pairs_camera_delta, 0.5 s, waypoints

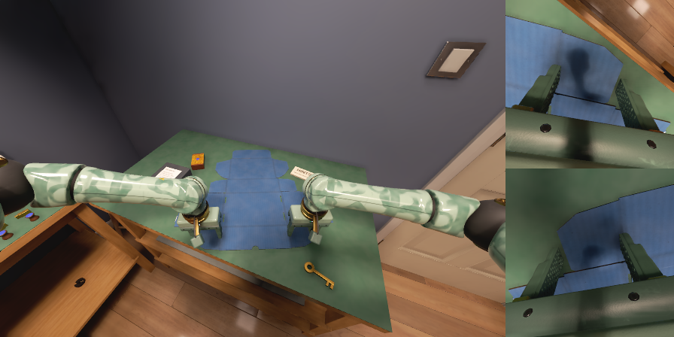R 160 208 553, -4 74 67, -100 -1 -6, 68. L -145 215 546, 5 74 67, -100 6 1, 67. Base. Camera 541, 0 -74 -67

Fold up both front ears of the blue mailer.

R: position x=-13 y=-24 z=-24 rotation rx=-0.2 ry=-5.4 rz=+6.0 grip=-2 | L: position x=+13 y=-26 z=-23 rotation rx=-0.3 ry=+5.6 rz=-6.3 grip=-2 | base forward=+0 left=+0 turn_left=+0.0
